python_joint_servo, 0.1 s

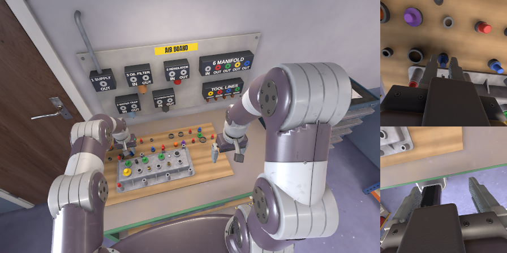R joints 10 3 23 122 0 31 -10, 338 -238 251, 0 0 -100, 0 -100 0, 94. L joints -2 71 8 60 0 37 -1, 590 171 43, 6 -1 -100, -4 -100 0, 25. Torso joints 780. Base. Camera 19 -18 852, 63 -15 -76, -23 -97 0
right.servo_j([0.176, 0.055, 0.407, 2.134, 0.001, 0.545, -0.177])
right.gripper.move(0.094)
left.servo_j([-0.032, 1.237, 0.148, 1.048, 0.007, 0.646, -0.010])
left.gripper.move(0.025)
torso.move(0.780)
base.move(0.000, 0.000, 0.000)

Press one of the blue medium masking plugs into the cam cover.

left.servo_j([-0.032, 1.248, 0.150, 1.042, 0.007, 0.637, -0.010])
